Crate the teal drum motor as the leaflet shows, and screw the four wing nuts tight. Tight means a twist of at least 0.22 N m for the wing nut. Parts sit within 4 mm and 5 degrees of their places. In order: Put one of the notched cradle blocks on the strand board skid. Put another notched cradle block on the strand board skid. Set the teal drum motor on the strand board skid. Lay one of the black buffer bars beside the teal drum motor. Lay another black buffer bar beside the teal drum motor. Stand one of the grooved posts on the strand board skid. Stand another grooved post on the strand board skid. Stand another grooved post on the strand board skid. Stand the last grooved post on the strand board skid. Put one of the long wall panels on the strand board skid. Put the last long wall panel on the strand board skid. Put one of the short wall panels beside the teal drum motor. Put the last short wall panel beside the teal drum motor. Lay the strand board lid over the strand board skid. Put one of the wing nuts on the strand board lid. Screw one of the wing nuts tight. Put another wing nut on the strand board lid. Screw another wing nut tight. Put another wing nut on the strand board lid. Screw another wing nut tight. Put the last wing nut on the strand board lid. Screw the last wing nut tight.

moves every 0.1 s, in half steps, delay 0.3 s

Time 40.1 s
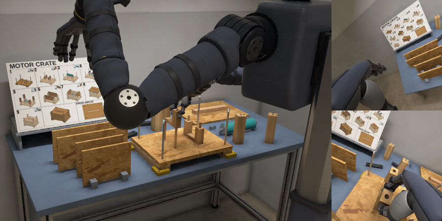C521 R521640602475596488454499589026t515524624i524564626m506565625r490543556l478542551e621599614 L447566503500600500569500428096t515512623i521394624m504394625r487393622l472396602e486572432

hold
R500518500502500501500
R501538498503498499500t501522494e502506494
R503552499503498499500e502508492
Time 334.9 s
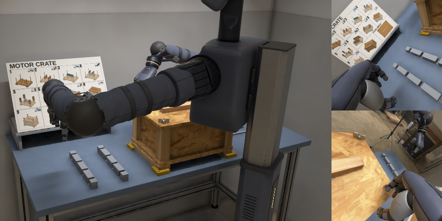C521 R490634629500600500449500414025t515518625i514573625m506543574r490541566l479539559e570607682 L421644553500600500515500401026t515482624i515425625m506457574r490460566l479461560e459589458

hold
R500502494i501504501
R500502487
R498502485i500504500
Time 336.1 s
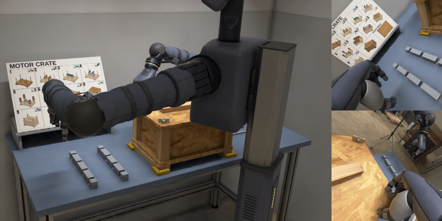C521 R488635624501600500449500414026t515518625i516576625m506543574r490541566l479539559e564608680 L421644552500600500515500401026t515482624i515425625m506457574r490460566l479461560e459589458

hold
R492500500
R485498500
R483498501i499500501
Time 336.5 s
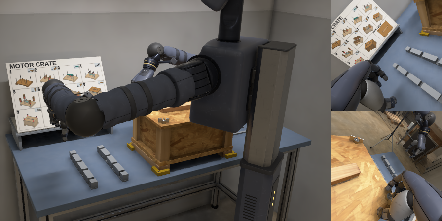C521 R487635624500600500449501414027t515518625i515577625m506543574r490541566l479539559e564608680 L421644552500600500515500401026t515482624i515425625m506457574r490460566l479461560e459589458

R484500504
R485500508i499500500
R486500510
R488502513
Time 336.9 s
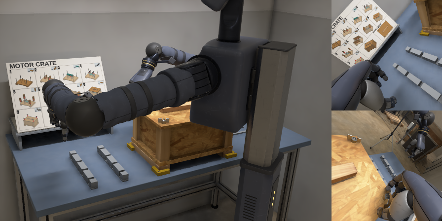C521 R484635624501600500449501414027t515518625i515576626m506543574r490541566l479539559e561609679 L421644552500600500515500401026t515482624i515425625m506457574r490460566l479461560e459589458

R489502515
R492500512500500500500i499499500
hold
hold
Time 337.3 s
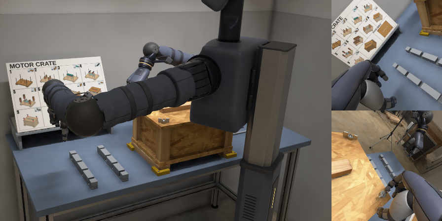C521 R482635626501600500449500414027t515518625i515577626m506543574r490541566l479539559e560608679 L421644552500600500515500401026t515482624i515425625m506457574r490460566l479461560e459589458

Ri500497500
hold
R500500506i500497499
R500500513i500497499
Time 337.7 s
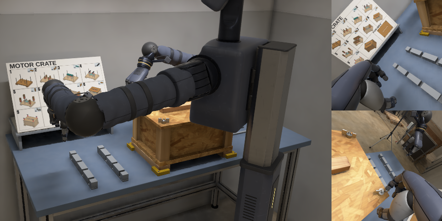C521 R481635627501600500450500414027t515518625i514577626m506543574r490541566l479539559e560608679 L421644552500600500515500401026t515482624i515425625m506457574r490460566l479461560e459589458

R502500515i500496499
R504500516
R506500514
R510500516i501494500
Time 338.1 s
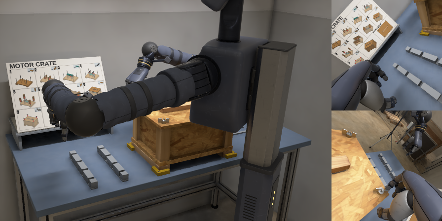C521 R481635628501600500449500414027t515518625i514577625m506543574r490541566l479539559e561608679 L421644552500600501515500401026t515482624i515425625m506457574r490460566l479461560e459589458

R514500517
R516500515i501491499e520490508
R514502510i501488499
Ri502486499
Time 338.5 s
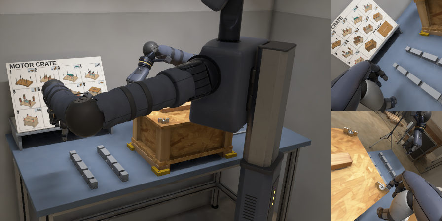C521 R482635631500600500449500414029t515518625i514581626m506543574r490541566l479539559e563608680 L421644552500600501515501401026t515482624i515425625m506457574r490460566l479461560e459589458

Ri503483499
R506500506i503482498
Ri503481498
Ri503480498
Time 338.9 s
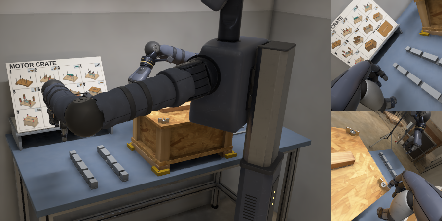C521 R483635632500600500449500414030t515518625i513583625m506543574r490541566l479539559e564607681 L421644552500600501515501401026t515482624i515425625m506457574r490460566l479461560e459589458

Ri504479497
R507500504i504478497
Ri504477497
R513500506i503477496
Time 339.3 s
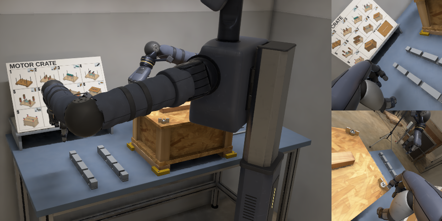C521 R483635632500600500449500414029t515518625i514581626m506543574r490541566l479539559e564607681 L421645552500600501515501401026t515482624i515425625m506457574r490460566l479461560e459589458

R520500508i503477496
R520502508
Ri504476495
Ri505475495
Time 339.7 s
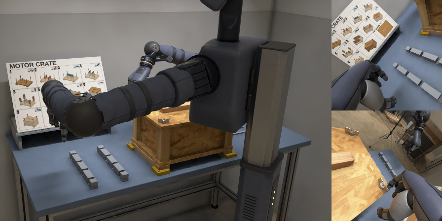C521 R483635632500600500449500414028t515518625i514579626m506543574r490541566l479539559e565607681 L421645552500600501515501401026t515482624i515425625m506457574r490460566l479461560e459589458

Ri505474495
Ri505474494
R506500502i505473494
R497498495
R494498494i504474494
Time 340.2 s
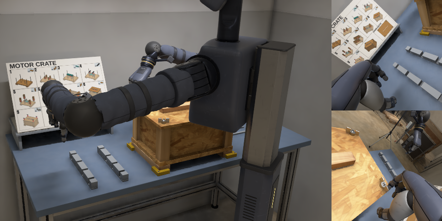C521 R484635632500600500448500414028t515518625i514579626m506543574r490541566l479539559e566607681 L420645552500600501515501401026t515482624i515425625m506457574r490460566l479461560e459589458

R494496494
R498492493
R501486496i501486496
R510466503i501490497
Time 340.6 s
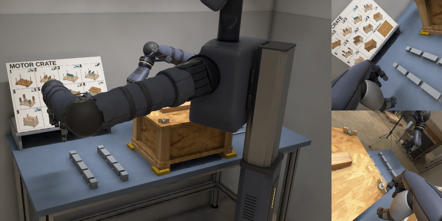C521 R481635630500600500449500414022t515518625i517567624m506543574r490541566l479539559e562607680 L421645552500600501515500401026t515482624i515425625m506457574r490460566l479461560e459589458

R521446515i501493498
R540436533497498495500i500500499
R552434549493496487500i498515504
R560436563491494482500i497517504
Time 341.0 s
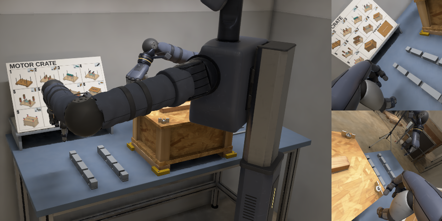C521 R483628631500600500449501414017t515518625i518556622m506543574r490541566l479539559e562604681 L421644553500600500515500401026t515482624i515425625m506457574r490460566l479461560e459589458

R567440569489494480500
R572442571490494478500i499506500
R574446571490494478500i500502500
R569470567489494480500
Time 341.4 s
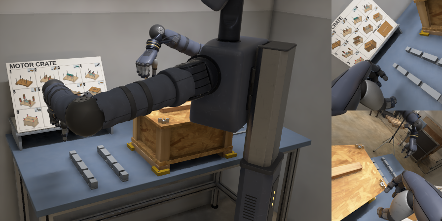C521 R496614643511599495452501412025t515518625i515573626m506543574r490541566l479539559e569598684 L421644553500600501515500401026t515482624i515425625m506457574r490460566l479461560e459589458

R559502560489494482500e536488505
R539538542493496487500
R519562520498498493500
R506572506
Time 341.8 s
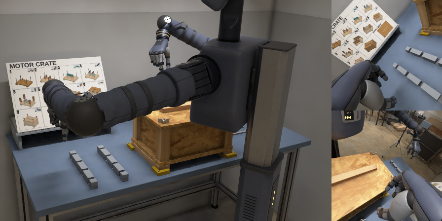C521 R511608658525596488456500410026t515518625i515575626m506543574r490541566l479539559e578593686 L421644552500600501515501401026t515482624i515425625m506457574r490460566l479461560e459589458

R502570501
R501570498
R500570500500500500500
R500570500
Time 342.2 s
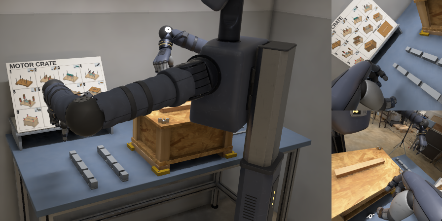C521 R514622660528595487457501410026t515518625i515575626m506543574r490541566l479539559e583597685 L421644552500600500515500401026t515482624i515425625m506457574r490460566l479461560e459589458

R500568500
R500568500
R502568501e506514495
R503568499
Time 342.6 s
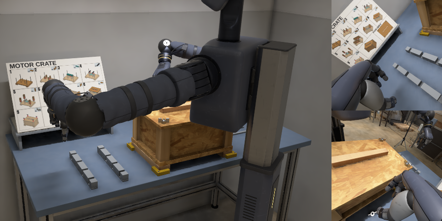C521 R514638660529595487457500410026t515518625i515575626m506543574r490541566l479539559e584602684 L421644553500600500515500401026t515482624i515425625m506457574r490460566l479461560e459589458

R500568500
R500570500
R500570500
R501568498
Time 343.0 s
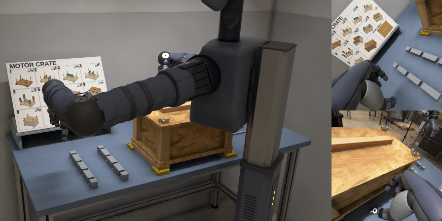C521 R514653660529595487457500410026t515518625i515575626m506543574r490541566l479539559e585606683 L421644552500600500515500401026t515482624i515425625m506457574r490460566l479461560e459589458

R500568500
R502562501
R502554501
R501532498
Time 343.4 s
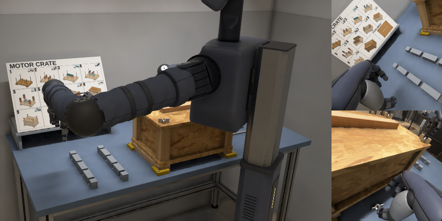C521 R514668660529595487457500410026t515518625i515575626m506543574r490541566l479539559e584612680 L421644552500600500515500401026t515482624i515425625m506457574r490460566l479461560e459589458

R500510500
R500500500
hold
R500502500t501505500i500496500
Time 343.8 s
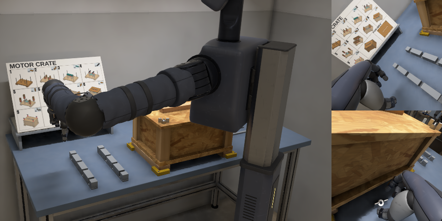C521 R514676660528595487457500410026t515518625i515575626m506543574r490541566l479539559e583615679 L421644552500600500515500401026t515482624i515425625m506457574r490460566l479461560e459589458

R500520500500498500500i500496499
R501540498t500503500i500497500
R499548497499498502500t500504499i500496499
R498542499t500501499i500499500e489512495
R500526500
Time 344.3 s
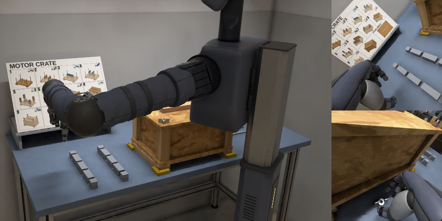C521 R514680660529595487457500410020t515522625i515572625m506543574r490541566l479539559e582617678 L421644552500600500515500401026t515482624i515425625m506457574r490460566l479461560e459589458

Rt500499500
R501500498500500500500
hold
R500500500t500502500i500498500
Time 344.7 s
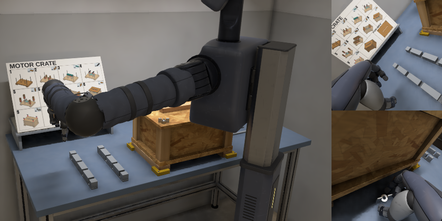C521 R514686660528595487458500409019t515523624i515571625m506543574r490541566l479539559e581619677 L421644552500600500515500401026t515482624i515425625m506457574r490460566l479461560e459589458

Rt500504500i500496500
hold
Rt500503500i500496500
Rt500503500i500496500
Ri500496500
Rt500503500i500496500
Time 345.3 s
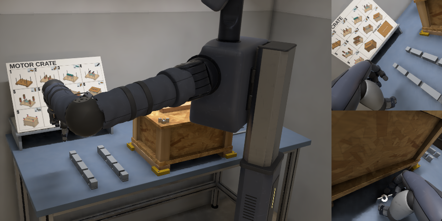C521 R514686660528595487458500409014t515526624i515567625m506543574r490541566l479539559e581619677 L421644552500600500515500401026t515482624i515425625m506457574r490460566l479461560e459589458

Rt499503500i500496500
Rt499503500i500496500
Rt499503500i500496500
Rt500499500i500499500
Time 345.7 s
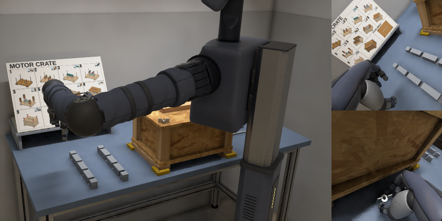C521 R514686660528595487458500409009t516529624i516563625m506543574r490541566l479539559e581619677 L421644552500600500515500401026t515482624i515425625m506457574r490460566l479461560e459589458

Rt500504499i501496499
Rt500508498i501492497m500500497r500500497l500500498
Rt501511497i502489496l501500497
R502498501m500500497r500500497
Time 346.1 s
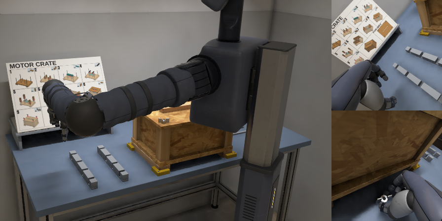C521 R514686660528595487458500409007t515530624i516560626m506543574r490541566l479539559e581619677 L421644552500600500515500401026t515482624i515425625m506457574r490460566l479461560e459589458

R500476500i501492498m500500497r500500497l501501498
R500448500t500506499i500496499m500500497l500500498
R500428500t500504499i500497499m500500497r500500497l500500498
R500418500i501496499m500500497r500501498l500500498
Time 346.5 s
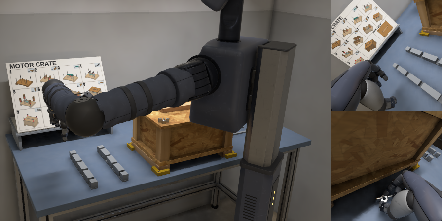C521 R514684660528595487458500409005t516531624i516559625m507544570r490541562l479540556e581618678 L421644553500600500515500401026t515482624i515425625m506457574r490460566l479461560e459589458

R500414500l500501499
R500412500t500505499i501495499
R500414500
R500414500t500504499e502466513
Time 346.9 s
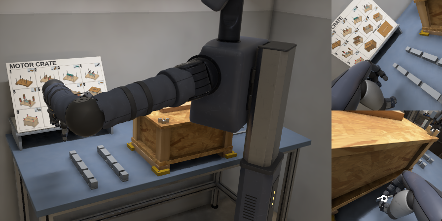C521 R514667660528595487458500409005t515531624i516560625m507544567r491541559l479540554e584612680 L421644552500600500515500401026t515482624i515425625m506457574r490460566l479461560e459589458

R504412501500502500500
R510410501500508500500
R531416501500520500500
R554426502500534500500
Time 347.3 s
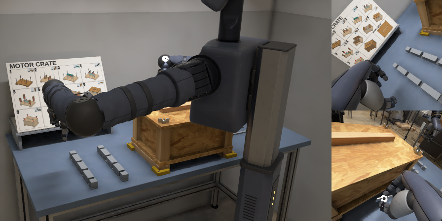C521 R514648660527595487457500410006t515531624i516559626m507544566r490541559l479541554e586605683 L421644552500600500515500401026t515482624i515425625m506457574r490460566l479461560e459589458

R572444504499544502500t500506498
R580462504499548502500t501507498i501494498r499501499l500500499
R583472503500552500500t501508498i501492497m500501498r499501498
R581472502498552499500t501509498i501491497l500501498
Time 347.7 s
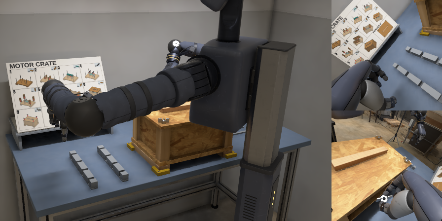C521 R524632660523596482438500422005t515531624i516559626m507544566r490541559l479541554e603593683 L421644553500600500515500401026t515482624i515425625m506457574r490460566l479461560e459589458

R579474503498550499500t501510498i501490497m500501498r500501498
R574480504496548499500t500509498i501492498m500500498e584388417
R555506505496534499500t500505499i501495499
R529532503499518497500t500504499i501496499m500500501r500500501
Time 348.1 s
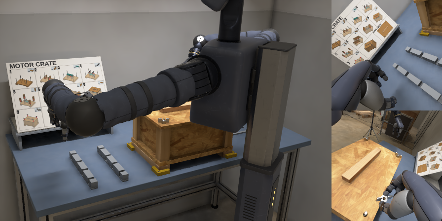C521 R542626661514596475413500451005t516532624i516559625m507545564r490542557l478541552e629565671 L421644553500600500515500401026t515482624i515425625m506457574r490460566l479461560e459589458

R510530503499506497500r500499501l501499501
R501512503m500500503r500499502l501499502
hold
hold
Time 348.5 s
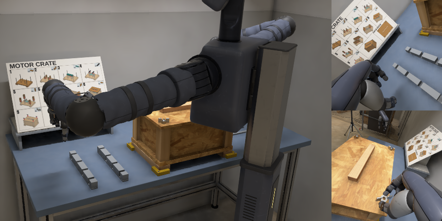C521 R549629661511595471406500467006t516531624i516560626m507545564r490542557l478541552e636556663 L421644552500600500515500401026t515482624i515425625m506457574r490460566l479461560e459589458

hold
hold
hold
R497500501
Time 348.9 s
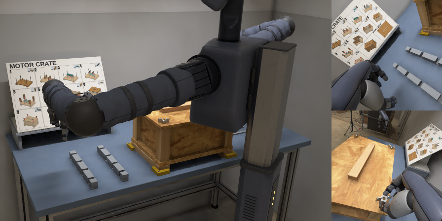C521 R549629661511595471406500466006t516531624i516560626m507545566r490542559l479541553e636557663 L421644552500600501515501401026t515482624i515425625m506457574r490460566l479461560e459589458

hold
R500500500
hold
hold
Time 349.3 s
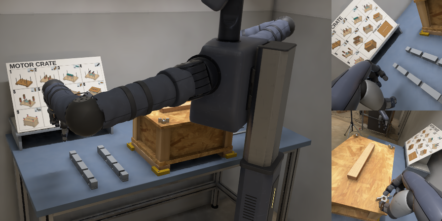C521 R549630661511595471406500466006t516531624i516560626m507545566r490542559l479541553e635557664 L421644552500600500515500401026t515482624i515425625m506457574r490460566l479461560e459589458

R500502500
R500506500502500501500
R501508498
R501508498502500501500
R500510500
R500510500
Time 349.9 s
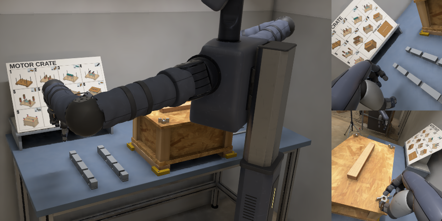C521 R549631661511595471406500466006t516531624i516560626m507545566r490542559l479541553e635557664 L421644552500600500515500401026t515482624i515425625m506457574r490460566l479461560e459589458

R500510500
R500510500
R500510500
R500510500
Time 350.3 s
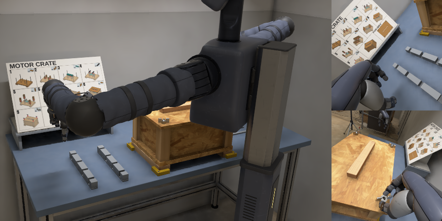C521 R549633661511595472406501466006t516531624i516560626m507545566r490542559l479541553e635557664 L421644552500600500515500401026t515482624i515425625m506457574r490460566l479461560e459589458

R500508500
hold
hold
Rt500504499i500497499
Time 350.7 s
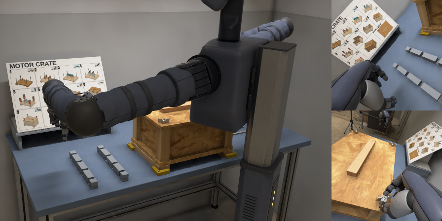C521 R549635661511595472406500466006t516531624i516559626m507545566r490542559l479541553e635558665 L421644552500600500515500401026t515482624i515425625m506457574r490460566l479461560e459589458

Rt500501500i500499500
Rt500499500i500501500
Rt500498500i500502500
Rt500497500i500503500
Rt500496500i500504500
Rt500490500i500512500m500499503r500500502l500500502
Rt499491500i499513500m500498504r500500503
Rm500499504r500501503
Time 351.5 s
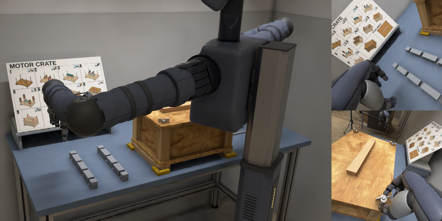C521 R549635661511595472406500466011t516527625i516563626m507545566r490542559l479541553e635558665 L421644552500600500515500401026t515482624i515425625m506457574r490460566l479461560e459589458

Rm499500505r500500502l500500502
Rr500500502
Rr500500502l500500502
R502498501502500501500r500500502
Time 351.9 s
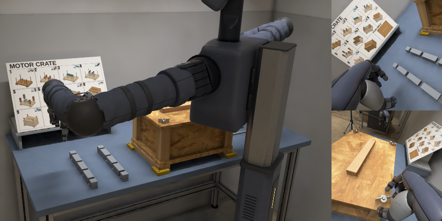C521 R549635661511595472406500466025t515519625i515575626m507543572r490542562l478541556e635558665 L421644552500600500515500401026t515482624i515425625m506457574r490460566l479461560e459589458

R506494508510500503500r500499501
R512488516519500506500r500499501l500499501
R510490509524500510500
R506494500526500510500r500499501
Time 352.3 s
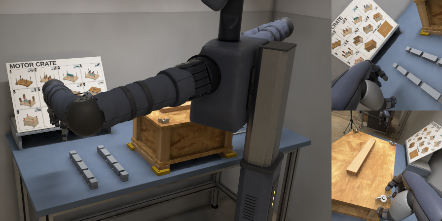C521 R549635662510596475406501466026t515518625i515576626m506543574r490542564l478541558e635557664 L421644553500600500515500401026t515482624i515425625m506457574r490460566l479461560e459589458

R506498495526500510500l501500501
R509500497524500510500r500499501
R517500514515500505500l501500501
R526500531506500502500
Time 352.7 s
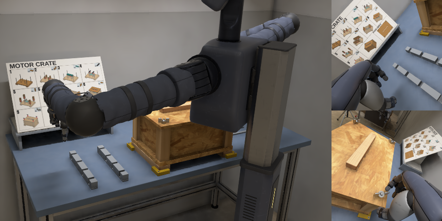C521 R551633663503600493406500466026t515518625i515576626m506543574r490541565l478540559e639551657 L421644552500600500515500401026t515482624i515425625m506457574r490460566l479461560e459589458

R541500523
R552500501i500496499
R539500470i500494499
R517500447i500493499
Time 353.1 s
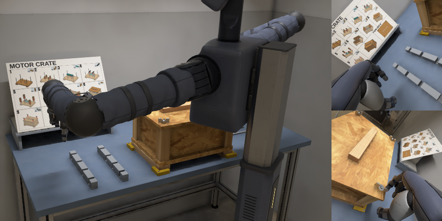C521 R556633667500600501406500466028t515518625i515580626m506543574r490540566l479539560e643550652 L421644552500600500515500401026t515482624i515425625m506457574r490460566l479461560e459589458

R485500447
R457502462i501498500
R445502494
R450502526i500503501e465510552
